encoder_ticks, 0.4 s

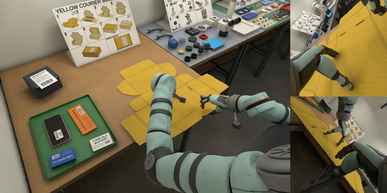R joints 8 13 -45 125 -1 -87 61, 388 -42 43, 31 0 -95, 93 20 30, 27, tips 13 22 103, 17 57 104, 3 66 104. L joints 44 21 -35 82 67 -74 6, 534 31 14, 1 0 -100, -57 82 -1, 81, tips 10 11 103, 18 -89 104, 2 -91 105. Torso joints 230. Base. Camera 117 459 647, 57 -40 -72, -57 -82 0
2142,2191,1539,3468,2041,1053,2746,27,13,22,103,17,57,104,3,66,104,2554,2284,1648,2981,2808,1208,2119,81,10,11,103,18,-89,104,2,-91,105,230,0,0,2048

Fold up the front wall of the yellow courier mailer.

2229,2187,1582,3451,2135,994,2752,37,12,11,105,18,62,106,3,62,105,2550,2282,1646,2974,2806,1214,2112,81,14,10,103,18,-89,104,5,-89,106,230,0,0,2048
